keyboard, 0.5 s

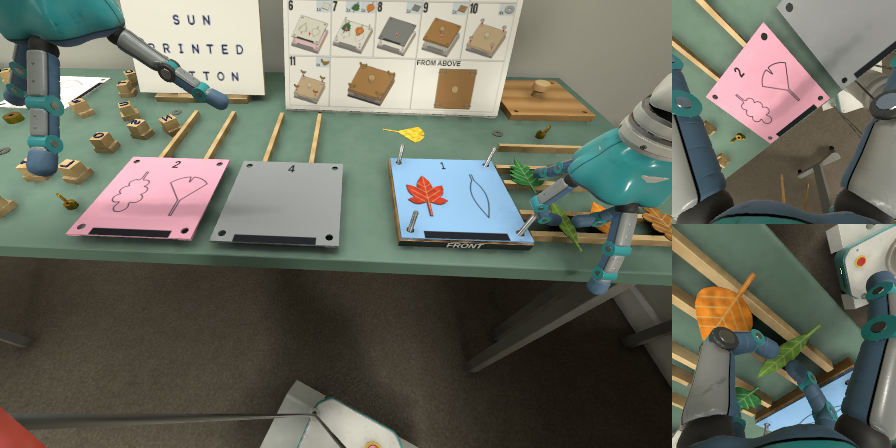R 289 264 221, 2 100 7, -100 1 10, 14, tips 0 -15 111, 88 0 115, 0 12 111, -88 0 116. L -218 145 266, 0 100 1, 100 0 -4, 126, tips 0 104 100, 102 0 103, 0 -104 101, -102 0 102. Base. Head 25 50. Camera 1075, 0 77 64, 100 0 0

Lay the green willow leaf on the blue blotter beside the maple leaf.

R> a4 r60 w3 k1 q8 x3 L> thumb 0 -17 12 index -8 0 6 middle 0 8 7 ring 8 0 6
